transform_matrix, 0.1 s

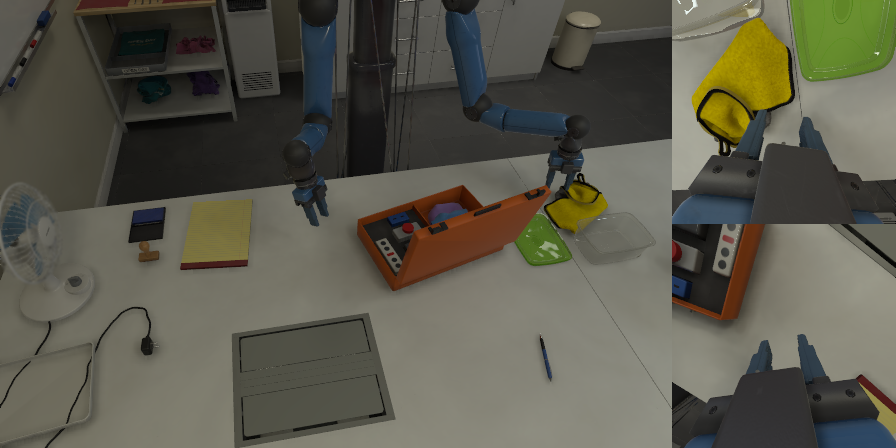R 487 -285 159, 22 22 -95, 71 -70 0, 39. L 423 536 107, 8 4 -100, -35 -94 -7, 49. Base. Camera 1446 -389 1182, -67 11 -74, 16 99 0
right matrix: 0.668 0.711 0.217 0.487 0.677 -0.703 0.220 -0.285 0.309 0.000 -0.951 0.159; gripper: 0.039
left matrix: 0.934 -0.347 0.084 0.423 -0.352 -0.935 0.044 0.536 0.063 -0.071 -0.995 0.107; gripper: 0.049
base: 0.000 0.000 0.000

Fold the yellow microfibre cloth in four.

left matrix: 0.872 -0.483 0.077 0.427 -0.487 -0.872 0.052 0.535 0.042 -0.083 -0.996 0.091
